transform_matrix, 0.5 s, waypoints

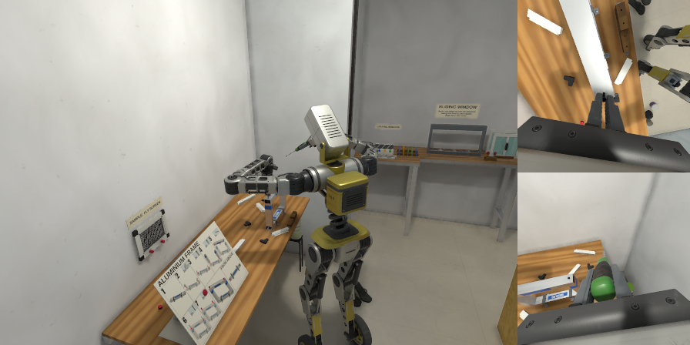R 552 -112 410, 67 47 -57, 64 -75 14, 28. L 343 239 244, 1 1 -100, -96 -28 -1, 8. Base. Camera -1148 864 1061, 86 -33 -39, -38 -92 -6
right matrix: 0.364 0.643 0.674 0.552 0.467 -0.752 0.466 -0.112 0.806 0.145 -0.574 0.410; gripper: 0.028
left matrix: 0.276 -0.961 0.009 0.343 -0.961 -0.276 0.008 0.239 -0.005 -0.011 -1.000 0.244; gripper: 0.008
base: 0.000 0.000 0.000

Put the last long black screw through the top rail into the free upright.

right matrix: 0.363 0.643 0.674 0.552 0.466 -0.752 0.466 -0.112 0.807 0.145 -0.573 0.410; gripper: 0.000
left matrix: 0.276 -0.961 0.010 0.343 -0.961 -0.276 0.007 0.239 -0.004 -0.011 -1.000 0.227; gripper: 0.000
